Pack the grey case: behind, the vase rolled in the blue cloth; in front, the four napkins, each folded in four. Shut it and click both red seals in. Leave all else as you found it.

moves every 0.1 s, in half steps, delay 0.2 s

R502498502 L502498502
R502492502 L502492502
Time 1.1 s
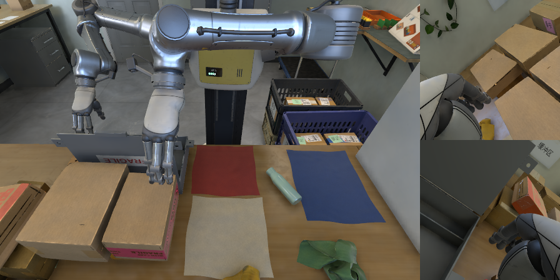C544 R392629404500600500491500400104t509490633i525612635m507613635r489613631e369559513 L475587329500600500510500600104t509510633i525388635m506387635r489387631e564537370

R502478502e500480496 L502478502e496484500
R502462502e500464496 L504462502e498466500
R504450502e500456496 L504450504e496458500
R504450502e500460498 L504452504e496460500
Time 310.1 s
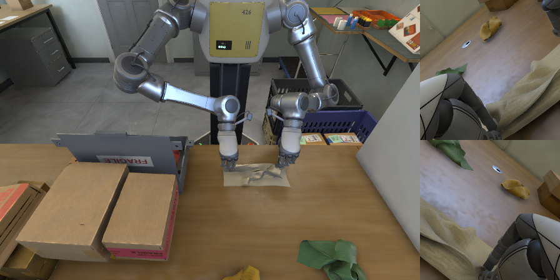C544 R519660380500600500501500400000t517543633i518559634m507549568r489546561e435578414 L567657382500600499515501599000t517457633i518441634m507451568r489453560e631635464

R496478478t501511496 L494464470t500491497
R498478478t501511496 L494464470t500491497
R498478480t501511496 L496464472t500491497
R498482484t501511496 L496466476t500491497
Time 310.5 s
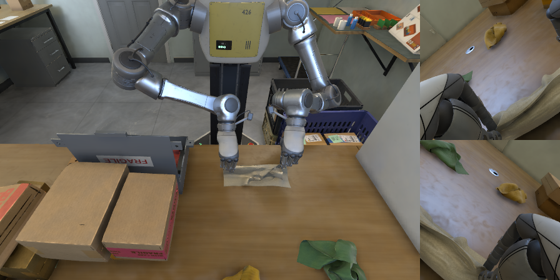C544 R518655375500600500501500400000t517543633i518559634m507549568r489546561e434575413 L566650375500600499515501599000t517457633i518441634m507451568r489453560e629632456

R498484486t501511496 L496468482t500491497
R498484488t501511496 L496474488t500491497
R498486490t501511496 L498478492t500491497
R498492494t501511496 L498482496t500491497
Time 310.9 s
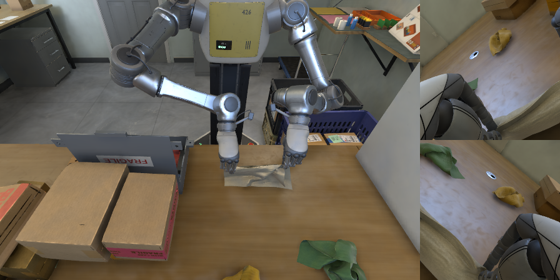C544 R518652371500600500501500400000t517543633i518559634m507549568r489546561e434572413 L565643370500600499515501599000t517457633i518441634m507451568r489453560e628629450

R498494498t501511496 L498486498t500492497
Rt501511496e502494498 Lt500492497
Rt501511496 L500496502t500491497
Rt501511496 Lt500491497
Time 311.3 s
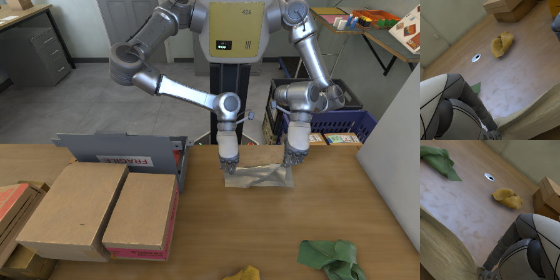C544 R518650370500600500501500400000t517543633i518559634m507549568r489546561e434571413 L565640369500600499515501599000t517457633i518441634m507451568r489453560e627628449

Rt501511496 Lt500491497
Rt501511496 Lt500491497
Rt501511496 Lt500491497
Rt501511496 Lt500491497
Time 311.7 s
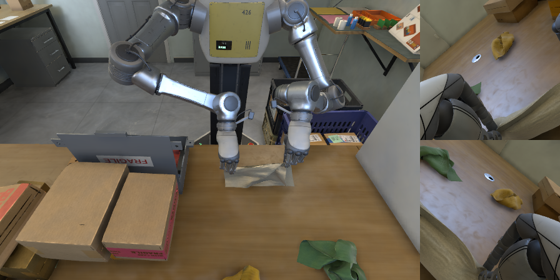C544 R518650370500600500501500400000t517543633i518559634m507549568r489546561e434571413 L565640369500600499515501599000t517457633i518441634m507451568r489453560e627628449

Rt501511496 Lt500491497
Rt501511496 L500500504t500491497
R500500506t501511496 L500502508t500491497
R500504510t501511496 L500506512t500491497
R500508516t501511496 L500508518t500491497e508502512
R500510520t501511496 L502510524t500491497e510504516
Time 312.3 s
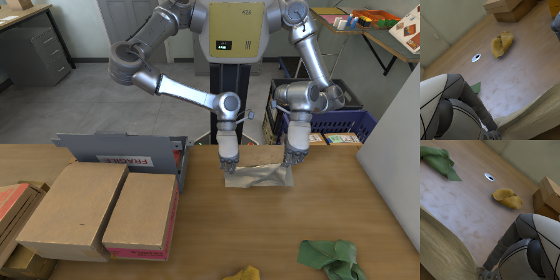C544 R518651370500600499501499400000t517543633i518559634m507549568r489546561e434571413 L565641370500600499515501599000t517457633i518441634m507451568r489453560e628629450

R502510524t501511496 L504514530t500491497
R502512528t501511496 L504518536t500491497
R502512532t501511496 L502518538t500491497
R502514532t501511496 L504518538t500492497
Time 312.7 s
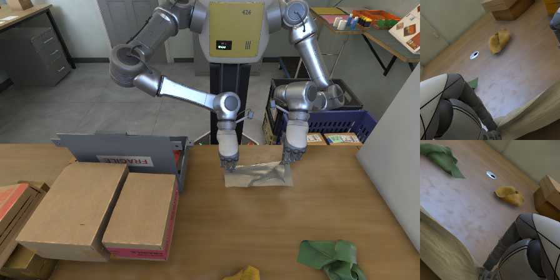C544 R518654375500600499501499400000t517543633i518559634m507549568r489546561e434574413 L566644376500600499515501599000t517457633i518441634m507451568r489453560e630631455

R502514532t501511496e502514502 L504518538t500492497
R502514532t501511496e506510500 L504518536t500491497
R502512530t501511496 L502518532t500491497
R502512528t501511496 L502516528t500491497
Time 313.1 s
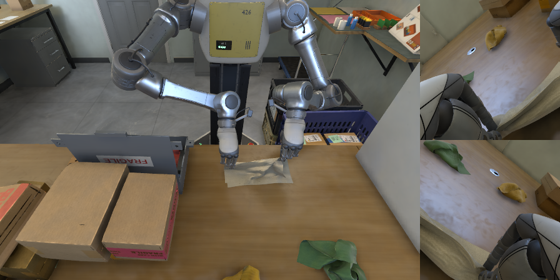C544 R519657382500600499501499400000t517543633i518559634m507549568r489546561e434577414 L567648384500600499515501599000t517457633i518441634m507451568r489453560e632634462

R500510524t501511496 L502514526t500491497
R500508518t501511496 L500512520t500491497
R500506512t501511496 L500510514t500491497
R500502508t501511496 L500506510t500491497
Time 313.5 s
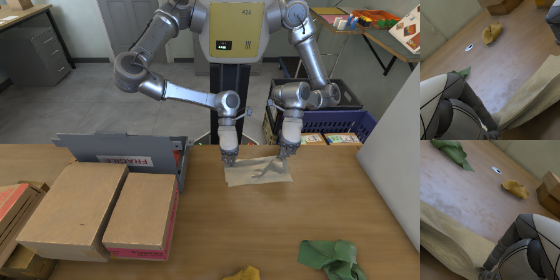C544 R520659387500600499501499400000t517543633i518559634m507549568r489546561e435580415 L568652389500600499515501599000t517457633i518441634m507451568r489453560e633636468

R500500506t501511496 Lt500491497
Rt501511496 Lt500491497
Rt501511496 Lt500491497
Rt501511496 Lt500491497
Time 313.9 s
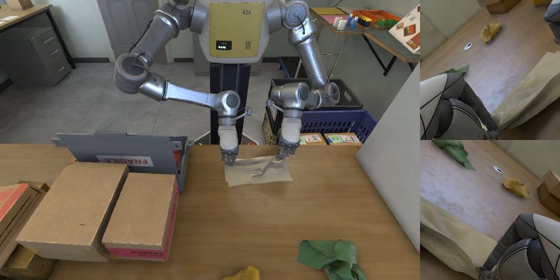C544 R520660388500600499501499400000t517543633i518559634m507549568r489546561e435581415 L568653390500600499515501599000t517457633i518441634m507451568r489453560e634636469

Rt501511496 Lt500491497
Rt501511496 Lt500491497
R498490498t501511496 L500492498t500491497
R498482496t501511496 L500484494t500492497
R498472494t501511496 L498476488t500492497
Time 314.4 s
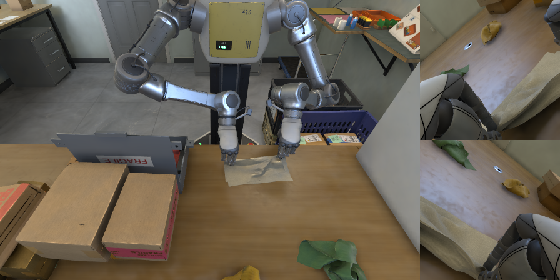C544 R520659387500600499501499400000t517543633i518559634m507549568r489546561e435581415 L568652389500600499515501599000t517457633i518441634m507451568r489453560e633636468

R498462490t501511496e498470494 L498468484t500491497
R498454490t501511496e500462492 L498462484t500491497
R500450492t501511496 L500460486t500491497
R500450496t501511496 L500460490t500491497
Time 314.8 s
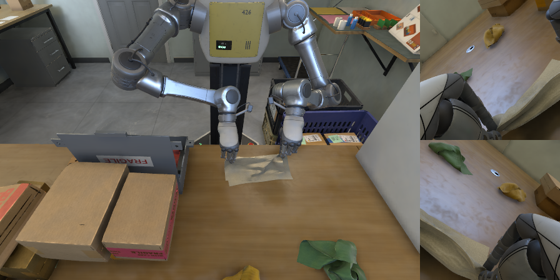C544 R519651385500600499501499400000t517543633i518559634m507549568r489546561e434575414 L568645386500600499515501599000t517457633i518441634m507451568r489453560e633634463

R498452498t501511496 L498462494t500491497
R498454506t501511496 L498464502t500491497
R500454514t501511496e500468496 L500464508t500491497
R502454520t501511496e500466496 L500466512t500491497
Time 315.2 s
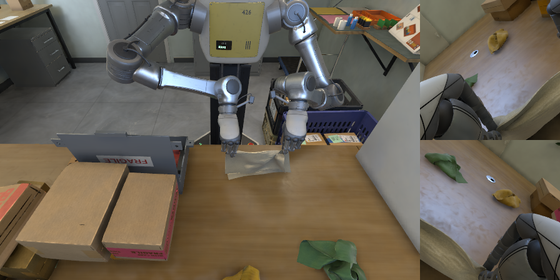C544 R519642385500600499501499400000t517543633i518559634m507549568r489546561e432568413 L567639384500600499515501599000t517457633i518441634m507451568r489453560e632631458

R502458524t501511496 L500470514t500491497
R500468520t501511496 L500478514t500491497
R500482514t501511496 L500488510t500491497
R500498502t501511496 L500502500t500491497
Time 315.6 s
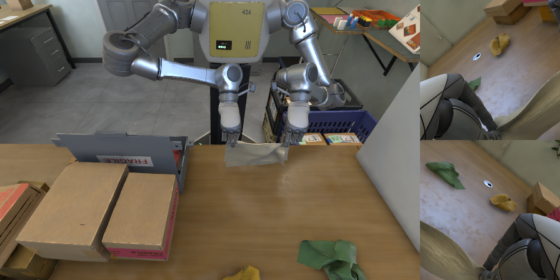C544 R520633389500600499501499400000t517543633i518559634m507549568r489546561e432563412 L568633387500600499515501599000t517457633i518441634m507451568r489453560e632630456

R498514490t501511496 L498514490t500491497
R498524482t501511496 L498522482t500491497
R498524478t501511496 L498524478t500491497
R496520474t501511496 L496520472t500491497
